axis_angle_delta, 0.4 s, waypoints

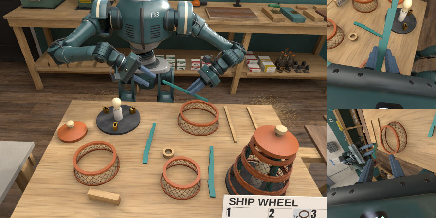R 482 55 261, -3 83 -56, 3 -56 -83, 38. L 459 232 194, 24 -73 -64, -97 -23 -11, 19. Base. Camera 1286 109 766, -77 1 -63, -1 100 2

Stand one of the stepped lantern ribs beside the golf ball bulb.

right position: 0.2 1.7 1.3; rotation: 0.40 -0.45 0.80 12.7; gripper: 3.5
left position: 0.0 0.0 0.0; rotation: 0.19 0.96 -0.22 0.1; gripper: 0.0
base: 0.0 0.0 0.0
